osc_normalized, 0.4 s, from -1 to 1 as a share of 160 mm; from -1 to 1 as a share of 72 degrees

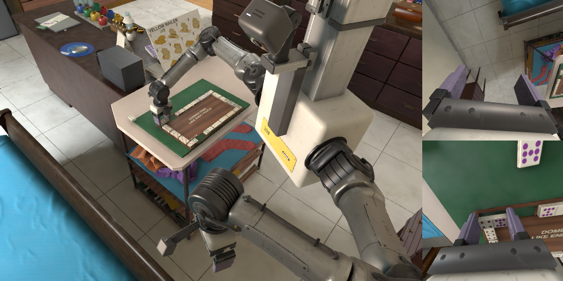R 353 -557 40, 0 0 -100, -89 -45 -1, 52. L 438 281 423, 0 0 -100, 0 -100 0, 94. Base. Camera 559 524 1010, -28 -64 -72, -93 37 3

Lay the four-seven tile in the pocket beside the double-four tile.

[0.003, 0.001, -0.065, 0.000, 0.000, 0.000, 0.00, 0.000, 0.000, 0.000, 0.000, 0.000, 0.000, -1.00, 0.000, 0.000, 0.000]
